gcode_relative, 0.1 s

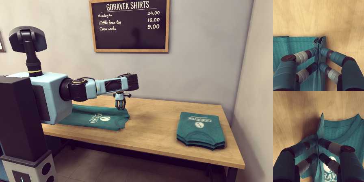R 511 -265 96, 3 -1 -100, -100 -1 -3, 1, tips 18 -11 129, 19 6 128, -19 8 129, -19 -9 129. L 502 328 94, 3 0 -100, 100 0 3, 1, tips 19 10 129, 19 -7 127, -19 -7 128, -19 9 128. Base. Camera -613 -737 668, 90 27 -34, 28 -96 -3

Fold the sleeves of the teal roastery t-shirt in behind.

T1 G91 G1 X-6.9 Y0.3 Z7.5 A0.0 B0.0 C0.0 S0.0
T2 G91 G1 X-6.4 Y0.2 Z7.4 A0.1 B-0.2 C0.0 S0.0
